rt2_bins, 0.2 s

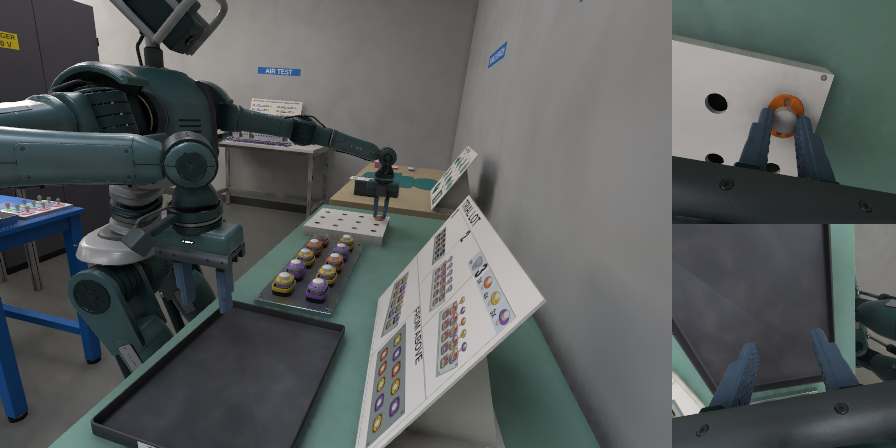R 282 -395 131, 2 11 -99, -98 21 0, 50. L 610 392 52, -1 0 -100, 97 -23 -1, 22. Base. Camera 468 -856 414, -1 95 -31, 100 3 7

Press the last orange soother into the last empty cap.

0 128 128 128 128 128 128 138 128 128 134 128 128 128 227 128 128 128
